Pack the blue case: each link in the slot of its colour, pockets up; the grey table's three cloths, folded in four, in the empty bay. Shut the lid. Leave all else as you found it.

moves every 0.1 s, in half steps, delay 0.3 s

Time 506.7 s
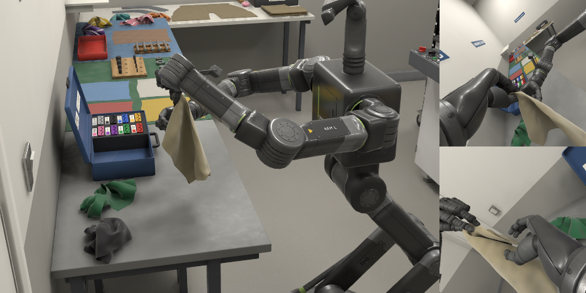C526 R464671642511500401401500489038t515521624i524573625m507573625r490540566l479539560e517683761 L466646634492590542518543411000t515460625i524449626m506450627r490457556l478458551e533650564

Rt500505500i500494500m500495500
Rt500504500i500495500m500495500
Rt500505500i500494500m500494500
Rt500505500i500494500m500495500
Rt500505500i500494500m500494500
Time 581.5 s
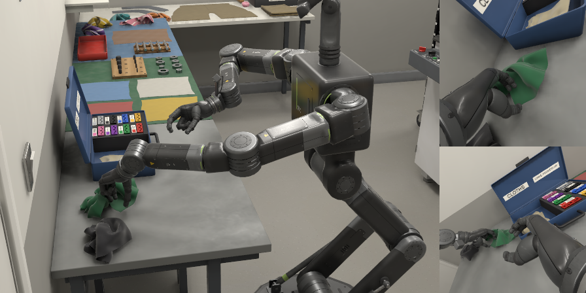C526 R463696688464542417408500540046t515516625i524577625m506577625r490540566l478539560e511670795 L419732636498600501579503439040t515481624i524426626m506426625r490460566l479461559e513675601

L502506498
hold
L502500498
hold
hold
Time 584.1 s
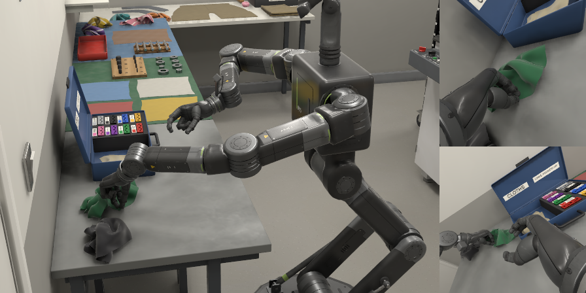C526 R464696688464542417408500540046t515516625i524577625m506577625r490540566l478539560e511670795 L419734636498600501579502439000t515461626i524452625m506451626r490460566l479461559e513677602

Lt503469486i495514494m498514491
Lt503466485i494515493m497515491r500500497l500500497
L504498500r500500497
L502490498r500500497l501499498
L502482498r500500497l501499498
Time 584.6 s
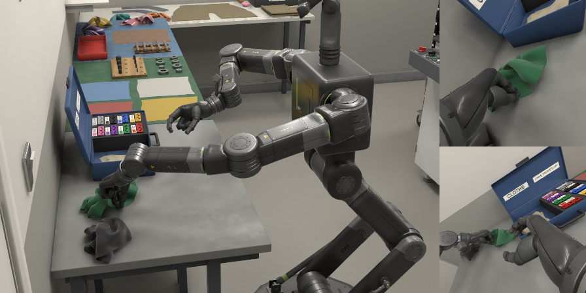C526 R463696688464542417408500540046t515516625i524577625m506577625r490540566l478539560e511670795 L419735636498600501579502439000t515457625i521451625m507453625r490460564l479461558e513677602

L502472498r500500497l501499498
L504472498l500500498
L502476498r500499497l500500498
L502484498t499500499i499499500m500496500l500500498
Lt499502499i499498500r500499502l500500501
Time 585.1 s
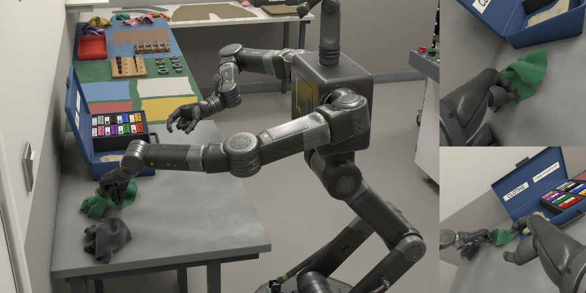C526 R463696688464542417408500540046t515516625i524577625m506577625r490540566l478539560e511670795 L419731636498600501579503439000t516455625i525452625m506453625r490460560l479460554e513676601

Lt499501499r500500505l500501504
Lt500494498i498502499m500502499
Lt501488496i498505498m499505498r499499498l500499499
Lt500495498i499502499m500502499r499500497l501499498
Lt500497499m500501500r500499498l500499498
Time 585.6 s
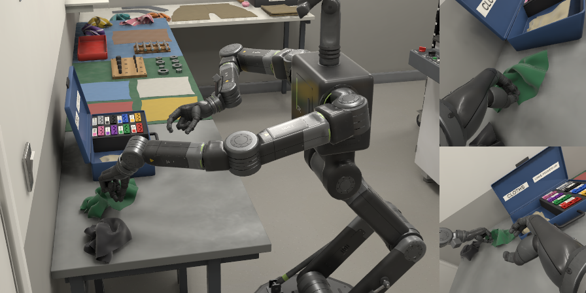C526 R463696688464542417408500540046t515516625i524577625m506577625r490540566l478539560e511670795 L419729635498600501579503439000t515458625i524449625m506450625r490459561l479460555e513674600

Lr500500501l500501501
Lt500496499r500500502l500501502
Lt500496498m499500499r500501502
Lt500497498i500502500r500501502
Lt500497498l501500501
Lt500496499
L502498500500506498500t500502500i500497500m500495501r500500501
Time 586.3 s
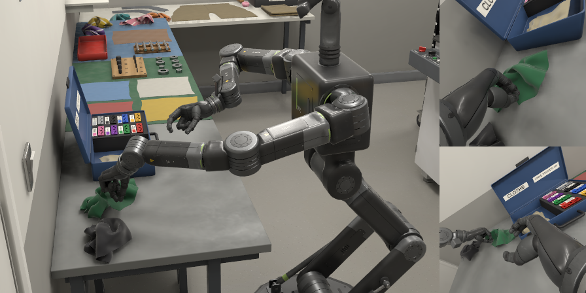C526 R463696688464542417408500540046t515516625i524577625m506577625r490540566l478539560e511670795 L419729635498600501579503439000t515457625i524449625m506450625r490459561l478460556e513674600

L502498500498510498500t500512501i501488501m501486502r500500502l500500502
L500498508498508498500t500520500i500482500m500485500
L497500514500504500500i499485500m501484499r500500502
L497502518i499489499m500490499r500500502l500500502
L495504516
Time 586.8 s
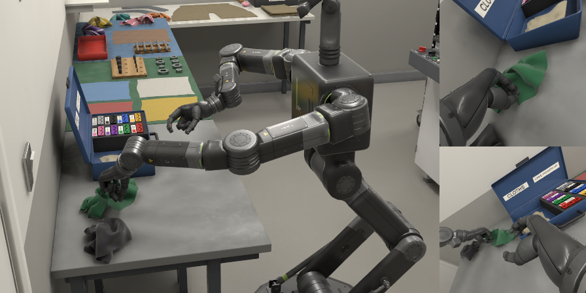C526 R463696688464542417408500540046t515516625i524577625m506577625r490540566l478539560e511670795 L419729636499600501577501436000t515460624i525446626m506445626r490460563l479460557e512674602

L498504510
L500504502
L502504498
L504506498
L504508498
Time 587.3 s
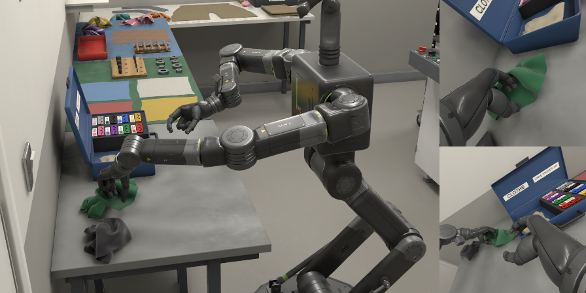C526 R463696688464542417408500540046t515516625i524577625m506577625r490540566l478539560e511670795 L417730639499600501576501435033t515477624i524429625m506429625r490460566l478461560e510674608

L502510498
L502510498
L504510500
L504508500
L502506498
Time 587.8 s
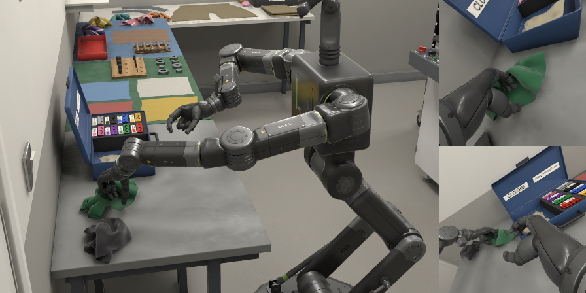C526 R463696688464542417408500540046t515516625i524577625m506577625r490540566l478539560e511670795 L417733639499600501576501435034t515478624i524429625m506429625r490460566l478461560e510675609

L502504498
hold
L504502498
hold
hold
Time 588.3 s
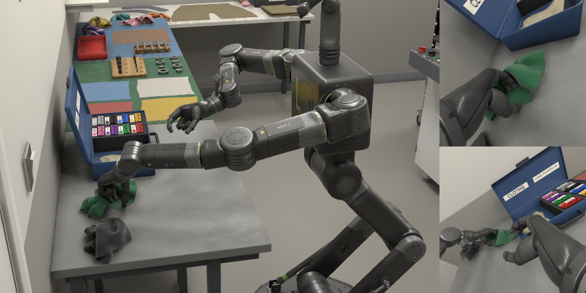C526 R464696688464542417408500540046t515516625i524577625m506577625r490540566l478539560e511670795 L417735639499600501576501435034t515478624i524429625m506429625r490460566l478461560e510676610

Lt500498500i500502500m500502500
Lt500492500i500508500m500508500
Lt500496500i500502500m500501500
Lt501485496i499507498m500506498r500500498l501500498
Lt502475492i498511497m500511496r500500497
L502502500t503474491i498513497m500513496l501500497
Lt502483494r500500497
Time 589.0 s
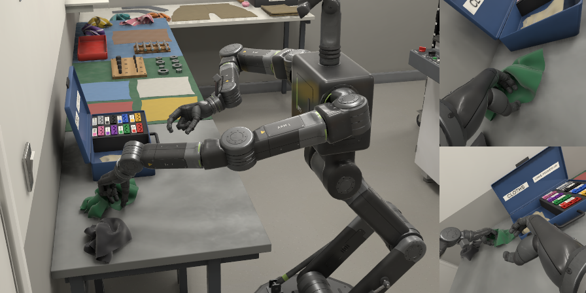C526 R464696688464542417408500540046t515516625i524577625m506577625r490540566l478539560e511670795 L418735639499600501576501435025t515473624i524433625m506433625r490460566l478461560e510676610

Lt501491497i499508498m500506499r500500497l501500498
Lt501494498l500500498
Lt501497500i500507498m500502500r500500497l500500498
Lt500501502i500504500m500500501l500500498
Lt500504503i500501501m500498502r500499497l500499498
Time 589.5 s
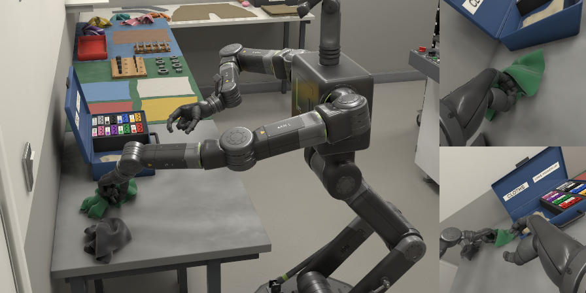C526 R464696688464542417408500540046t515516625i524577625m506577625r490540566l478539560e511670795 L417735640499600501576501435000t516451618i522443623m506446621r490460561l479460556e510676611

Lt499505503l500499498
Lt500506502l500499498
Lt500505502m500499501r499498499l500499499
Li501500500r499499500
Lr500500501l500500501
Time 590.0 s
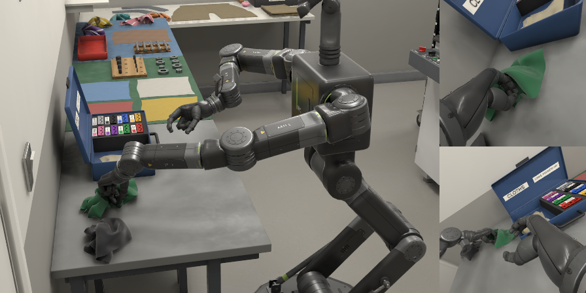C526 R464696688464542417408500540046t515516625i524577625m506577625r490540566l478539560e511670795 L417735639499600501576501435000t516455621i523445624m506445623r490459558l479459553e510676610

Lt500502501i501499501r500500502l501501502
Lt500503502i500498501m500499501r500500503
Lt500502500i500499500m500500501r500501503l501501503
Lt501493497i499504498m500505498l500500502
Lt502483493i498509497m499509496r500500499l500499500
Lt503479490i498511496m499511494l500499498
Lr500499497
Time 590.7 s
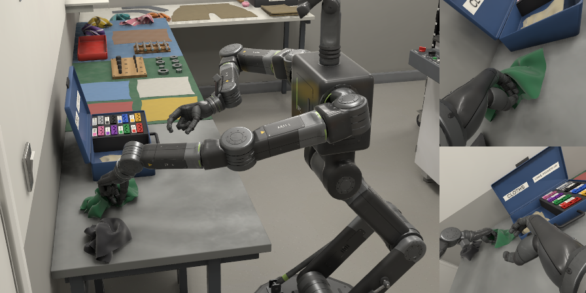C526 R464696688464542417408500540046t515516625i524577625m506577625r490540566l478539560e511670795 L417735640499600501576501435000t516458622i523445624m506444625r490459561l479460555e510676611

L502498498i498510496m500508496r500499497l500499498
L502496498t503483492l500499498
Lr500499498
L504494498i498511495l500500498
L504490498t503483491
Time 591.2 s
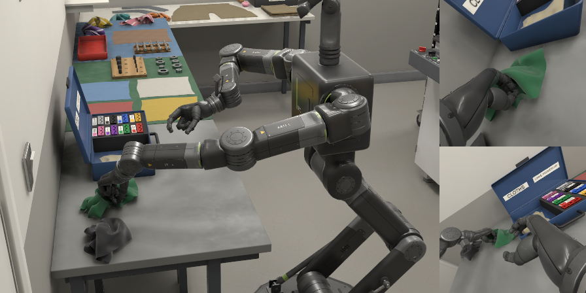C526 R463696688464542417408500540046t515516625i524577625m506577625r490540566l478539560e511670795 L417735639499600501576501435000t516452621i523447624m506449622r490458558l478459553e510676611

L502486498m499508496
L502482498t502483491
L504478500t499507503i500499501m501498502r500503510l501503509
L504476498t499505504i500502501m501500503
L504474498
